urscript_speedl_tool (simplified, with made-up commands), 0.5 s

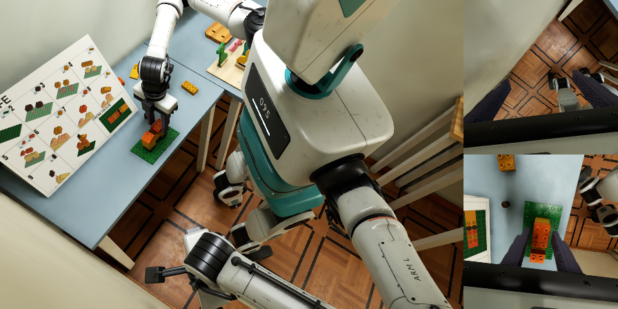R -119 843 549, -1 100 0, 86 1 -51, 45. L 39 692 62, 0 100 0, -33 0 94, 128. Base. Camera 927, 14 87 47, 99 -16 0

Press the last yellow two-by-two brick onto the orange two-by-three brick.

right: speedl(in_tool([0.042, 0.001, -0.036, 0.00, 0.00, -0.03]), a=5)
right: rq_move(164)
left: speedl(in_tool([0.000, 0.000, 0.000, 0.00, 0.00, 0.00]), a=5)
left: rq_move(0)
set_base([0.000, 0.000, 0.000])
